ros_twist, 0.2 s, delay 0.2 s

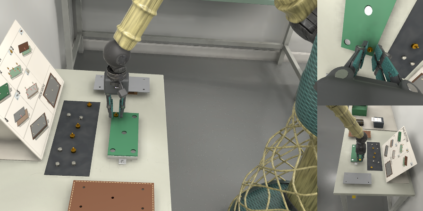R 742 -361 50, 0 0 -100, 92 -40 0, 22. Base. Camera 1141 586 918, -40 -66 -63, -89 45 9

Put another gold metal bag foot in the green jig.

twist: {linear: {x: 0.080, y: -0.137, z: 0.010}, angular: {x: 0.00, y: 0.00, z: 0.00}}
gripper: {position: 0.022}
cmd_vel: {linear: {x: 0.000, y: 0.000}, angular: {z: 0.00}}
